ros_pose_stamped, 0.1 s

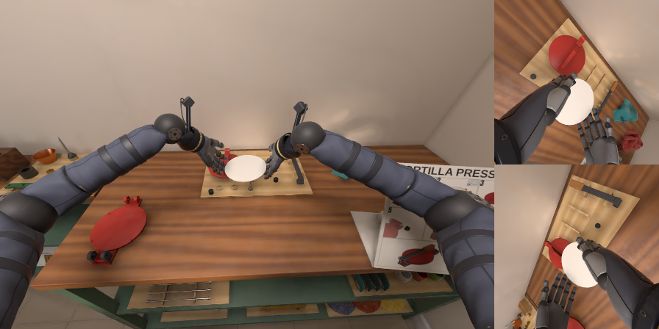R 611 -9 206, 36 89 -29, 39 -43 -82, 29, tips 55 104 74, 27 143 97, 5 153 102, -18 145 97, -40 123 85. L 616 32 205, 11 -95 -29, -49 -30 82, 29, tips 56 -104 74, 27 -143 97, 4 -153 101, -18 -145 97, -40 -123 85. Base. Head 0 40. Camera 135 0 562, 76 0 -65, 0 -100 0
right_pose: {position: {x: 0.6110, y: -0.0091, z: 0.2058}, orientation: {x: -0.802, y: -0.064, z: -0.267, w: 0.531}}
right_gripper: {position: 0.0293}
right_thumb: {thumb_x: 0.0552, thumb_y: 0.1038, thumb_z: 0.0745}
right_index: {index_x: 0.0268, index_y: 0.1433, index_z: 0.0971}
right_middle: {middle_x: 0.0045, middle_y: 0.1529, middle_z: 0.1022}
right_ring: {ring_x: -0.0175, ring_y: 0.1446, ring_z: 0.0970}
right_little: {little_x: -0.0403, little_y: 0.1232, little_z: 0.0847}
left_pose: {position: {x: 0.6164, y: 0.0322, z: 0.2049}, orientation: {x: 0.784, y: -0.172, z: 0.192, w: 0.564}}
left_gripper: {position: 0.0294}
left_thumb: {thumb_x: 0.0560, thumb_y: -0.1038, thumb_z: 0.0743}
left_index: {index_x: 0.0268, index_y: -0.1430, index_z: 0.0969}
left_middle: {middle_x: 0.0042, middle_y: -0.1534, middle_z: 0.1012}
left_ring: {ring_x: -0.0177, ring_y: -0.1449, ring_z: 0.0975}
left_little: {little_x: -0.0398, little_y: -0.1230, little_z: 0.0850}
base: {forward: 0.0000, left: 0.0000, turn_left: 0.000}
head: {pan: 0.000, tilt: 0.701}

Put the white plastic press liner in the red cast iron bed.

right_pose: {position: {x: 0.6114, y: -0.0078, z: 0.2056}, orientation: {x: -0.799, y: -0.065, z: -0.267, w: 0.535}}
right_gripper: {position: 0.0278}
right_thumb: {thumb_x: 0.0553, thumb_y: 0.1038, thumb_z: 0.0745}
right_index: {index_x: 0.0268, index_y: 0.1434, index_z: 0.0969}
right_middle: {middle_x: 0.0049, middle_y: 0.1497, middle_z: 0.1055}
right_ring: {ring_x: -0.0174, ring_y: 0.1447, ring_z: 0.0971}
right_little: {little_x: -0.0403, little_y: 0.1229, little_z: 0.0842}
left_pose: {position: {x: 0.6165, y: 0.0307, z: 0.2051}, orientation: {x: 0.782, y: -0.172, z: 0.192, w: 0.568}}
left_gripper: {position: 0.0279}
left_thumb: {thumb_x: 0.0554, thumb_y: -0.1037, thumb_z: 0.0750}
left_middle: {middle_x: 0.0043, middle_y: -0.1503, middle_z: 0.1052}
left_ring: {ring_x: -0.0167, ring_y: -0.1433, ring_z: 0.0983}
left_little: {little_x: -0.0401, little_y: -0.1230, little_z: 0.0847}
base: {forward: 0.0000, left: 0.0000, turn_left: 0.025}
head: {pan: -0.002, tilt: 0.702}
